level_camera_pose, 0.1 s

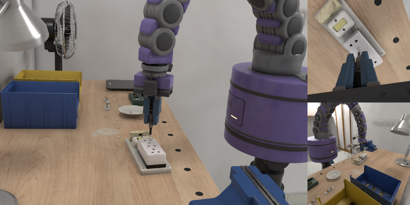R 13 321 891, 0 100 0, 97 0 -24, 14. Base. Camera 443, 2 29 96, 100 -6 0
R503580473500600500597500476014 B500500500

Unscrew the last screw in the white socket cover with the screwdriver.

R504580472500600500574500432004
